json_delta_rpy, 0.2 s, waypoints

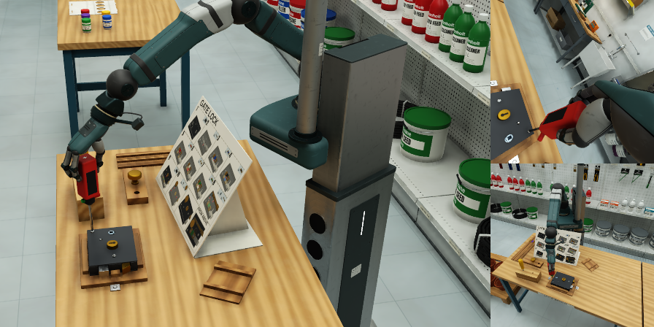R 209 673 226, 13 -3 -99, 5 100 -3, 36, tips 15 20 124, 24 70 125, 6 72 125. Base. Camera -1122 1404 1080, 63 -61 -48, -68 -73 3

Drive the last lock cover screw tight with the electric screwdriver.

{"arm": {"position": {"x": 0.4, "y": -0.9, "z": -5.9}, "rotation": {"roll": -0.4, "pitch": 0.3, "yaw": 0.0}, "grip": 0.22, "thumb": {"thumb_x": 4.1, "thumb_y": 28.1, "thumb_z": -8.0}, "index": {"index_x": -1.7, "index_y": -11.9, "index_z": -2.8}, "middle": {"middle_x": -0.3, "middle_y": -13.8, "middle_z": -4.7}}, "base": {"forward": -0.1, "left": 0.0, "turn_left": 0.0}}
